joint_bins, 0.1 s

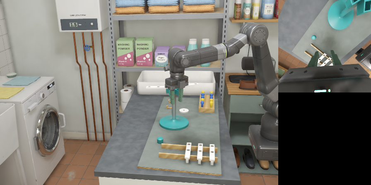R joints -24 33 63 -1 84 71, 588 160 235, 2 -1 -100, -74 -68 -1, 40. Torso joints 454. Base. Camera 544 1570 819, 15 -92 -36, -99 -14 -4

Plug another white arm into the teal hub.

121 131 131 129 122 154 92 128 128 128 128
